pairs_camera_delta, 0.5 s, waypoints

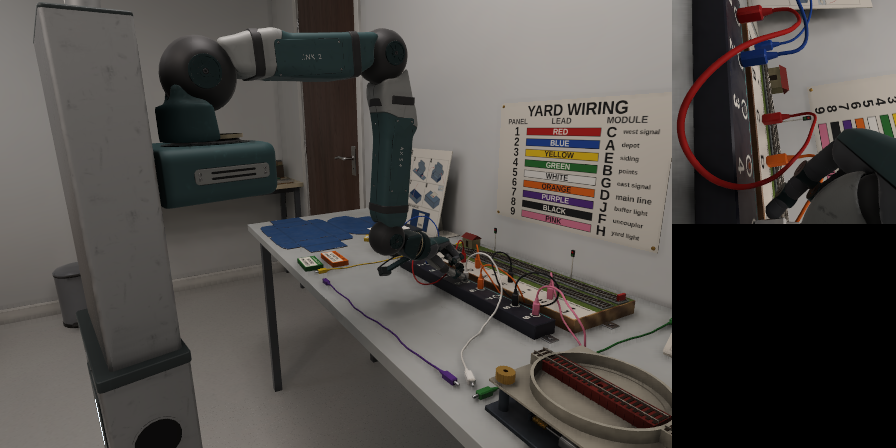R 297 118 993, 72 69 8, 44 -54 72, 1, tips 11 37 123, 20 62 126, 7 45 63. Base. Camera 417, -4 -97 -24

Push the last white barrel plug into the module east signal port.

position x=-67 y=-69 z=-20 rotation rx=-0.3 ry=-3.2 rz=-0.6 grip=+3 thumb thumb_x=+3 thumb_y=-4 thumb_z=+1 index index_x=-3 index_y=+0 index_z=-1 middle middle_x=+0 middle_y=-1 middle_z=+6 | base forward=+0 left=+0 turn_left=+0.0
